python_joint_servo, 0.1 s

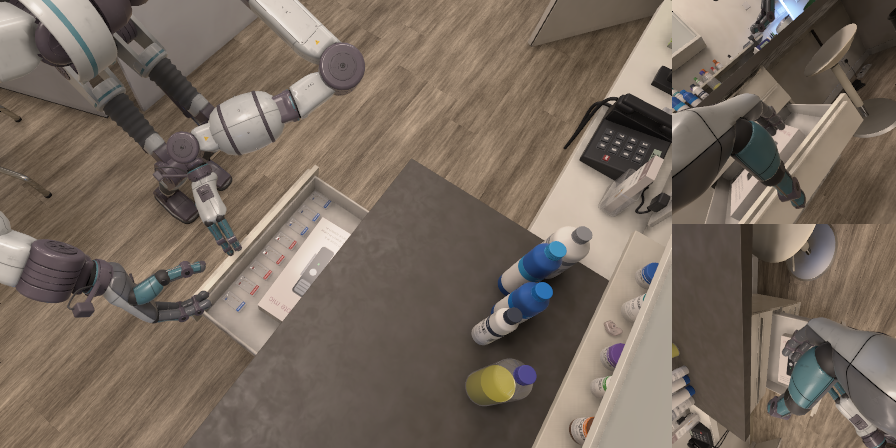R joints 46 108 -24 119 129 -30 112, 666 -411 897, 51 84 -19, 17 -32 -93, 84, tips 21 6 153, 30 110 154, 6 110 154. L joints 109 6 -115 122 1 -95 97, 518 -230 621, 40 -5 -91, -81 44 -38, 110, tips 21 14 152, 30 -117 155, 6 -116 154. Torso joints 252. Camera 1000 -509 1773, -20 38 -90, 81 58 6
right.servo_j([0.804, 1.882, -0.417, 2.071, 2.257, -0.522, 1.950])
right.gripper.move(0.084)
right.move_thumb(0.021, 0.006, 0.153)
right.move_index(0.030, 0.110, 0.154)
right.move_middle(0.006, 0.110, 0.154)
left.servo_j([1.895, 0.103, -2.012, 2.121, 0.018, -1.651, 1.697])
left.gripper.move(0.110)
left.move_thumb(0.021, 0.014, 0.152)
left.move_index(0.030, -0.117, 0.155)
left.move_middle(0.006, -0.116, 0.154)
torso.move(0.252)

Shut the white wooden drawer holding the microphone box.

right.servo_j([0.807, 1.884, -0.419, 2.072, 2.259, -0.522, 1.950])
right.gripper.move(0.085)
left.servo_j([1.767, 0.079, -2.030, 2.129, -0.173, -1.691, 1.576])
left.gripper.move(0.090)
left.move_thumb(0.021, 0.002, 0.153)
left.move_index(0.030, -0.106, 0.155)
left.move_middle(0.006, -0.105, 0.154)
